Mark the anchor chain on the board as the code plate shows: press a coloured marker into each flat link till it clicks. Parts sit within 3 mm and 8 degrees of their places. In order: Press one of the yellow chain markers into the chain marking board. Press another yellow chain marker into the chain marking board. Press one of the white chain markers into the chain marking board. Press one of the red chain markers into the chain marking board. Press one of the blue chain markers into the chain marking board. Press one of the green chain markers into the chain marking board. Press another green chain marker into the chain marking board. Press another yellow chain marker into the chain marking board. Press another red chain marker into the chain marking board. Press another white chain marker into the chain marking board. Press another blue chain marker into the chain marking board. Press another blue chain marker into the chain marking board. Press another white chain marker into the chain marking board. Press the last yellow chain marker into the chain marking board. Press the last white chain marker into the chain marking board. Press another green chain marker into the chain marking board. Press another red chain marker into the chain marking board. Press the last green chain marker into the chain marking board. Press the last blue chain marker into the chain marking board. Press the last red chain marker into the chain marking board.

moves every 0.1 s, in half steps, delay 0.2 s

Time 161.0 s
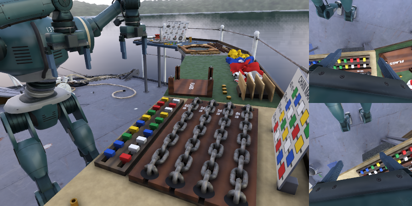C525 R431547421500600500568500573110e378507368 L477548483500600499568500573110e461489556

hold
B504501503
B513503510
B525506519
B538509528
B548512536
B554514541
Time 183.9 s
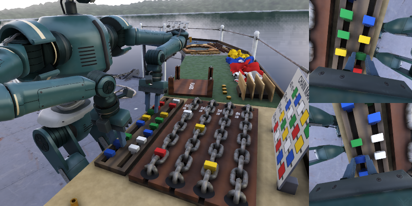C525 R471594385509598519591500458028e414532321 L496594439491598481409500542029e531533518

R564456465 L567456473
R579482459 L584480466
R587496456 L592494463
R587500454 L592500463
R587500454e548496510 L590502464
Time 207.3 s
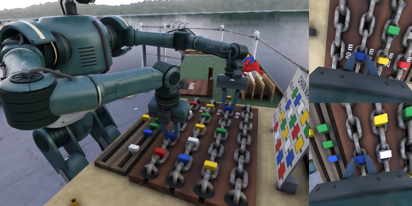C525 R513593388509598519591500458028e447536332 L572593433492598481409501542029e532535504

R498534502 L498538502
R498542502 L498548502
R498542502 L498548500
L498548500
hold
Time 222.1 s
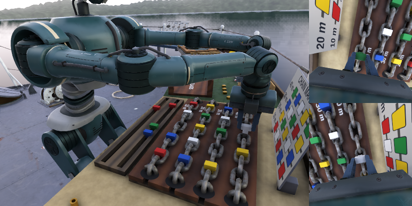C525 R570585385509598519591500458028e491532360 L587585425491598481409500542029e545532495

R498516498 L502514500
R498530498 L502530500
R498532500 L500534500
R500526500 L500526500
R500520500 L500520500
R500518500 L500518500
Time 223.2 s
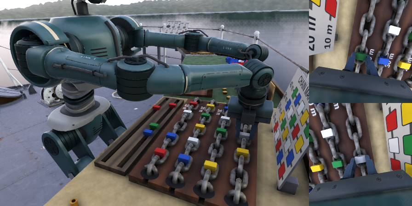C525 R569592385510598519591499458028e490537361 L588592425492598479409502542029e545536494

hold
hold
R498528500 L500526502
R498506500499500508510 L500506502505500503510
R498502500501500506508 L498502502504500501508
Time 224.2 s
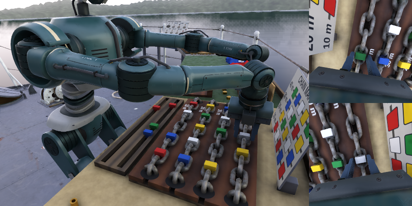C525 R569592385508598519591501458040e490536361 L587593425491598481409500542040e545536494

R458458518 L458458520
R429476528498500500500 L432478532
R412490532 L416490538
R404496537 L409496543
R402500538 L405500543e484496575
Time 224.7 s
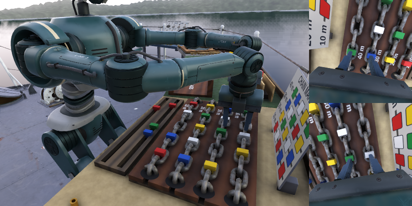C525 R555584391509598518591500458049e482533346 L574584431492598481409501542050e544533509

R402502540 L403500544e481496569
R400502540 L403502544e480498561
R400502538 L403502544e479498555
R402502538 L403502544e477500556
R402502540 L405502545e477498550
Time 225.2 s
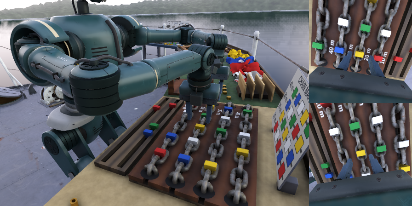C525 R531584400509598518591500458049e472533334 L550584442492598481409501542050e539532527

R402502540 L405504543
R404506539 L405506541
R421518531 L422516535
R446530521 L447526525
R473526512 L473524512
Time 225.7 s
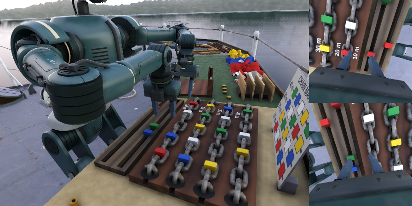C525 R502586410509598519591500458049e467534331 L522586454492598481409501542050e532532539

R490510503 L490510503
R498502500 L498502500
hold
hold
R500516500e500500500 L500516500
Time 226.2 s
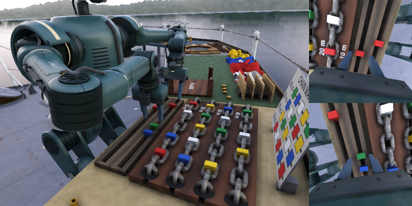C525 R499589412508598519591500458049e467536331 L518589455492598481409500542050e531533540

R500536502 L500536500
R500540502 L500540502
R500532500500500500466 L500532502498500500466
R500520500 L500522500
R500510500
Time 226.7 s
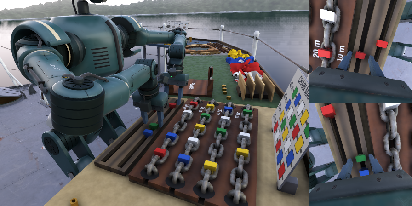C525 R499597412508598519591501458044e467539331 L518597456491598481409500542041e531536540

R500504500 L500504500
L500502500
hold
L500500500
R500480500 L500480500
R500452500 L500452500
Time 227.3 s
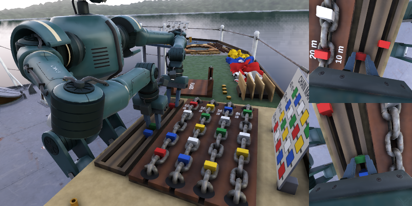C525 R499598412508598519591500458028e466540331 L518598455491598481409500542029e531537540

R512434482 L500434488
R531432459 L502432471e523468465
R548452437 L504452455e531474447
R558478423 L503478445e532492439
R563494417 L502494441500500500500
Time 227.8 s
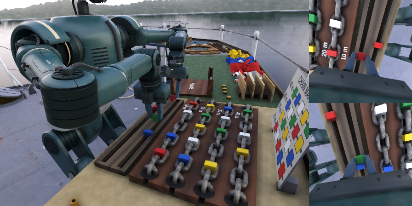C525 R503584406508598519591501458028e463532328 L519584451492598481409501542029e535531534

R565502416 L504500439
R565504416500500498500 L504500439
R563502415 L502500441
R563500415 L502500441
R565500416 L504500439
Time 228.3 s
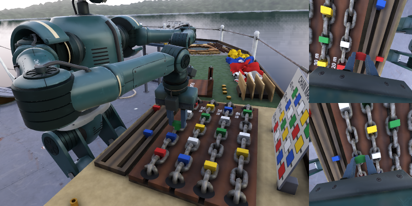C525 R523582381508598519591501458028e458532324 L520582433491598481409500542029e543531516

R565502416 L504500439
R565502416 L502500441
R565502416 L502502441
R565502416 L504504441
R555508430 L503510449
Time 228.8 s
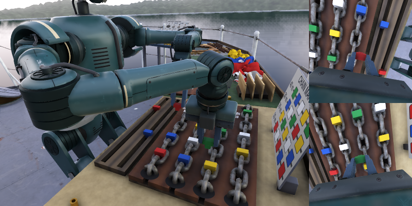C525 R540583360508598520591501458028e463532328 L521582418491598481409500542029e545532499

R541516448 L501518464
R524514470 L499516480
hold
R502500500
L500500500
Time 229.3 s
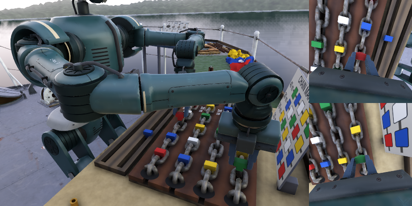C525 R551585345509598519591500458028e470533333 L521585407491598481409500542029e545534490

hold
R500510500 L500510500
R498524500 L500524502
R498530500 L500530502
R500528500 L500528502
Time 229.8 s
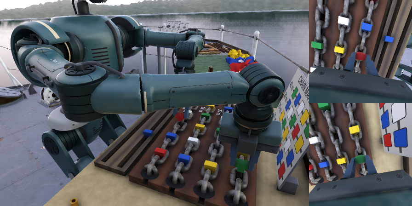C525 R551587345509598519591500458028e470534333 L521587407491598481409500542029e545535491

R500522500 L500522500
R500518500 L500518500
R500518500 L500516500
R500526500 L500520502
R498536500 L500528502
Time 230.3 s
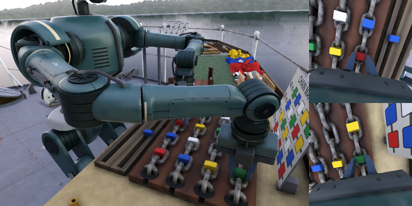C525 R551592345509598519591499458028e470537334 L521593408491598480409501542029e545538491

R498548500 L500536502
R498550500 L498538502
hold
R498550500
hold
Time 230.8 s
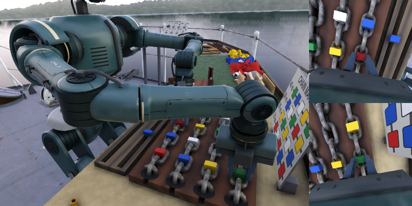C525 R551593345511598519591498458028e470537334 L521593408492597479409502542029e545538491

hold
R498534500 L500526502
R498512500501500506510 L500510502504500501510e502490498
R498504500501500504508e502490500 L500504502504500501508e501490496
R500498502 L500498498
hold
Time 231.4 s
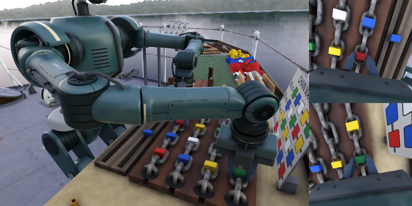C525 R551593345509598519591500458036e470537333 L521594408491598481409500542038e545537491

R500498502500500500513 L500498500500500500513
R502480500 L500492500
R500452500 L500482500
R494424501 L498472500
R484410500 L494466499
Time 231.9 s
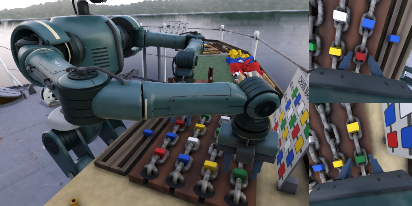C525 R551586346509598519591500458049e470533333 L521590408491598481409500542050e545536491

R458422504 L481470496
R426446508 L467478492
R405470511 L458490490
R397490512 L454496490
R395500512 L454500490
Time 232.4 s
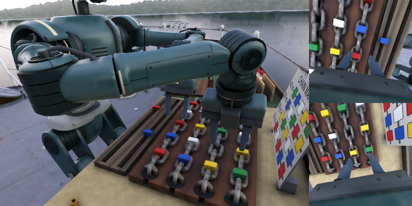C525 R536570347509598519591499458049e457526324 L515584406491598481409500542050e545533487

R393502515500498502500 L454502490
R393502515 L452502490
R393502513 L454500490
R395502512 L454502490
R395502514 L454506490
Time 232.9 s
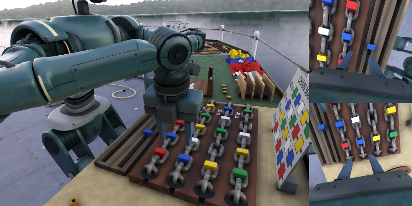C525 R504570350509598518591499458049e431527315 L501584403491598481409500542050e543533479

R413502512 L462516491
R437502509 L473526494
R464502505 L484524498
R486502502
hold
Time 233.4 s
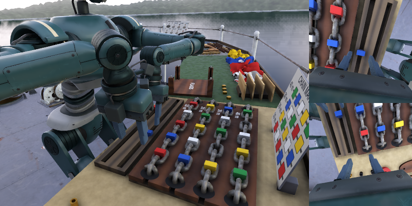C525 R486570352509598519591500458049e411528315 L493589401491598481409500542050e541535472

hold
L500520500
L500540500
L500540500
L500530500500500500466
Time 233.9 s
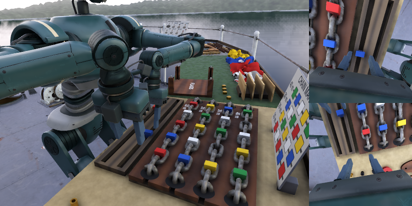C525 R486570352508598519591500458049e411528315 L493594401491598481409500542050e541538472

L500518500
L500508498
hold
L500502500
hold
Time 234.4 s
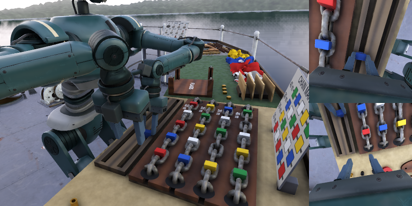C525 R486570352508598519591500458049e411528315 L493598401491598481409500542029e541540472

L500496500
L500472500
L506444501
L533432502
L561436502
L585460503
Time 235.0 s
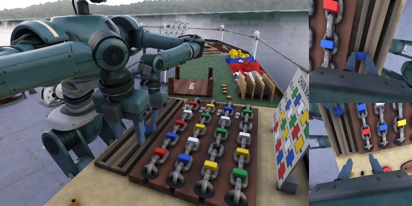C525 R486570352509598519591500458049e411528315 L496587401491598481409500542029e542535474

L599484503
L607496504
L607500504
L607502504
L607502504
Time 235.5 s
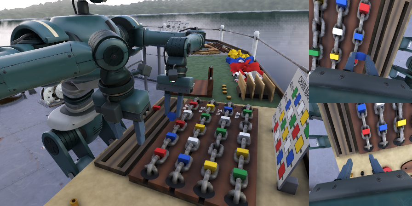C525 R486570352508598519591500458049e411528315 L520582402491598481409500542029e545532486

L607502503
L607500503
L605500502
L605500502
L605502502
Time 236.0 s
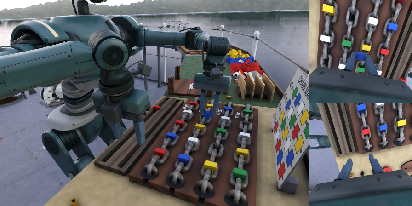C525 R486570352509598519591500458049e411528315 L553582404491598481409499542029e545532488

L603504502
L583512501
L557518500
L528514500
hold
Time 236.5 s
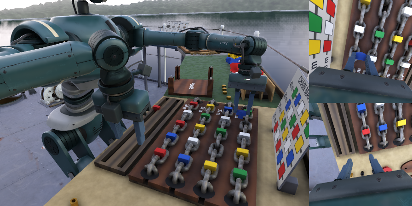C525 R486570352508598519591500458049e411528315 L577584405491598481409500542029e544533480

L500500500
hold
L500502500
L500514500
L498528500
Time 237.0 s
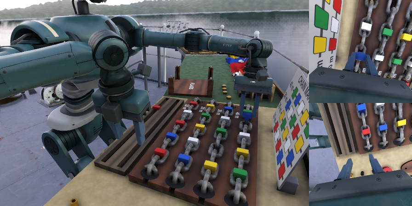C525 R486570352508598519591500458049e411528315 L578585405491598481409500542029e544533480

L498532500
L500526500
L500520500
L500518498
L500520500
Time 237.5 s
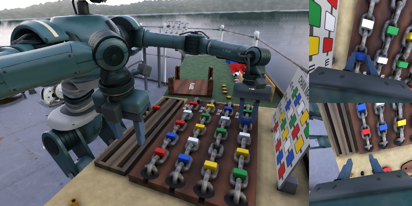C525 R486570352508598519591500458049e411528315 L578592405492598481409500542029e543536480

L498526500
L498538500
L498546502
L498548502
hold
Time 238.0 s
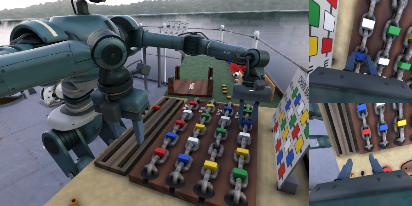C525 R486570352509598519591500458049e411527315 L578593405492598479409502542029e543537480

hold
L498524500
L500506500504500501510
L500502500502500502508
hold
hold
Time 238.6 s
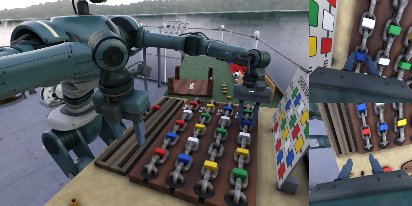C525 R486570352508598519591500458049e411528315 L578593405491598481409500542037e543537479

L500494500500500500513
L500472500
R501500504 L500444502
R502500514 L497422510
R504500526 L491412521
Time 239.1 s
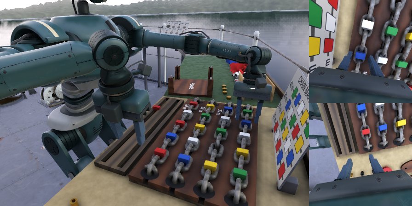C525 R486570352508598519591500458049e411528315 L578585406491598481409500542050e544534480

R509500553 L481424541
R515500581 L474448560
R517500595 L472474573
R517500599 L468492575
R517500599e588480510 L466502575e496500587
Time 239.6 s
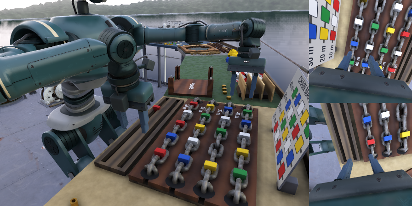C525 R489570369508598519591500458049e424528314 L572570418492598481409501542050e545527496

R517500599 L466502577e491500584
R517500599 L466500577e485502583
R517500599 L468502575e481498579
R517500599 L468502575e478504576
R517500599 L468500575e472506576
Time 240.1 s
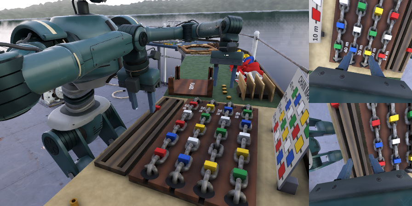C525 R493570397508598518591500458049e451524321 L563570439492598481409501542050e542527520

R517500599 L466500577e468502575
R519500598 L466500575e463500572
R520500600 L468500575
R517504599 L470500575
R517516597 L468500575
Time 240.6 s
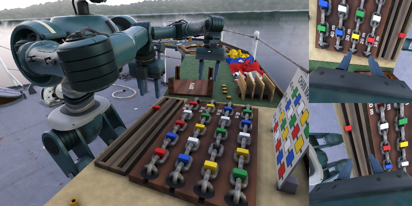C525 R498570425508598518591500458049e478520341 L553570460492598481409501542050e532528540

R517530593 L469500571
R513550579502500500500 L474500560
R510568561 L480500545
R507570537 L487500526
R502558516 L495500511
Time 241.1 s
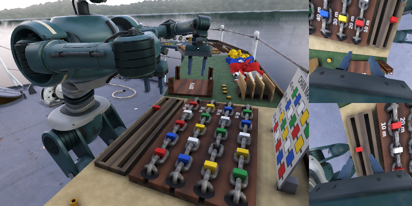C525 R501581449508598518591500458049e492525363 L545570478492598481409501542050e518528555

R501534504 L499500504
hold
hold
hold
R500520500
R498540500
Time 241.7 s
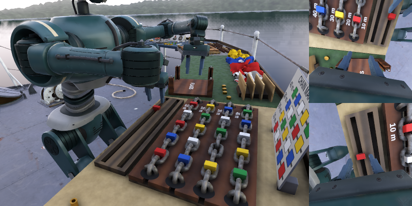C525 R501590451508598519591500458049e492530365 L544570479491598481409500542050e516528556

R498540500
R500528500500500500466
R500516500
R500508500
R500504500
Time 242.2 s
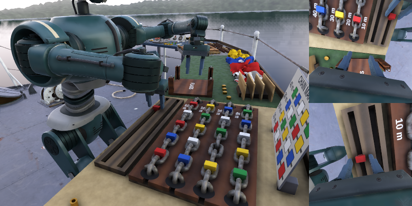C525 R501598451508598519591500458040e492534365 L544570479491598481409500542050e517528556

hold
hold
R500498500
R500476500
R503450495
R513434478
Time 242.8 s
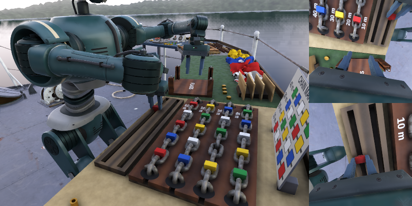C525 R501596451508598519591500458029e492533365 L544570479491598481409500542050e517528556

R522434457
R534456435
R542482420500500500500
R545496413
R547500413
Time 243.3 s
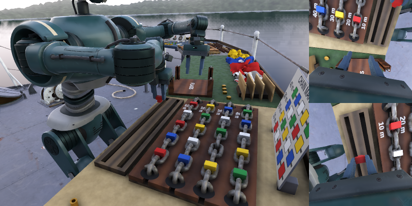C525 R509583437508598519591500458029e487527353 L544570479491598481409500542050e517528556

R547502413
R547502413
R547500413
R547500413
R547502413
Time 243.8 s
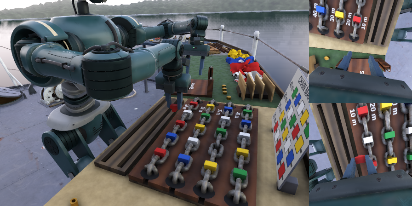C525 R521582415508598519591501458029e476528339 L544570479491598481409500542050e517528556

R545502413
R547500413
R547500413
R547502413
R545506417e493496495
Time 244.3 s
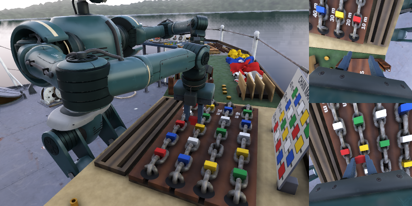C525 R534582391508598519591501458029e470529333 L544570479491598481409500542050e517528556

R535512435
R526514454
R513510476
R503504494
hold
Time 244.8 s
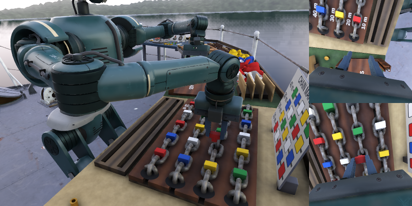C525 R544585373508598519591500458029e470530333 L544570479491598481409500542050e517528556

hold
R500514500
R500528500
R500532500
R500526500
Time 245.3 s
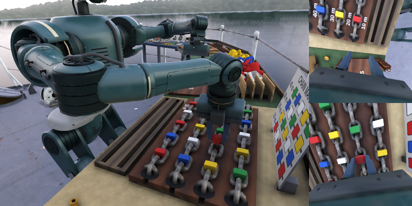C525 R544588373508598519591500458029e470531333 L544570479491598481409500542050e517528556

R500522500
R500518500
R498518500
R498526500
R498534500
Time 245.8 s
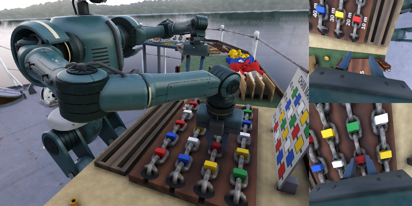C525 R545592373509598519591500458029e470534333 L544570479491598481409500542050e517528556

R498542500
R498544500
hold
hold
R498522500 L506502497
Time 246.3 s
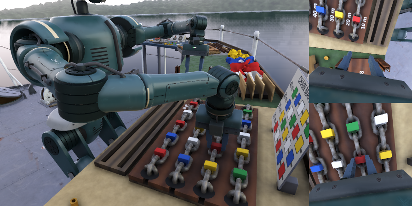C525 R545593373510598519591499458028e470534333 L544569480492598481409501542050e517528556

R498506500499500504510
R498502500500500502508
hold
R500496500
R502494500500500500513
R502470500
